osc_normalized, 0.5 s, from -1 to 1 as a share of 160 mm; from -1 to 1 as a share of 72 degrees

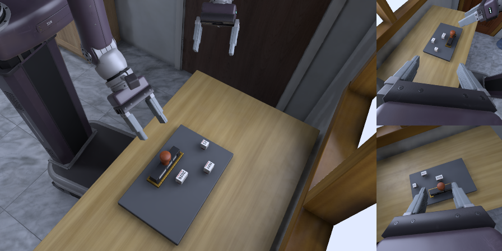R 422 -144 968, 67 -23 -71, -32 -95 0, 60. L 480 141 1027, 19 -77 -61, -98 -12 -16, 94. Base. Camera 623 -485 1546, -17 55 -82, 92 38 6

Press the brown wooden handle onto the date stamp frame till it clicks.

[-0.005, 0.000, 0.022, 0.000, 0.000, 0.000, -0.29, 0.002, 0.000, -0.001, 0.000, 0.000, 0.000, -1.00, 0.000, 0.000, 0.000]
